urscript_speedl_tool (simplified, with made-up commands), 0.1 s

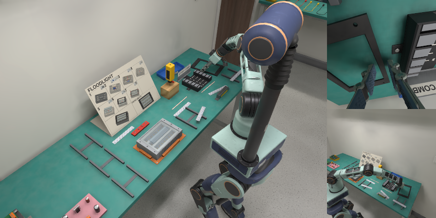R 277 1087 1553, -46 85 27, -51 -1 -86, 30. Base. Camera 1112, -1 69 72, 100 1 0

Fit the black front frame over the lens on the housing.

speedl(in_tool([0.000, 0.000, 0.000, 0.00, 0.00, 0.00]), a=5)
rq_move(199)
set_base([0.000, 0.000, 0.00])
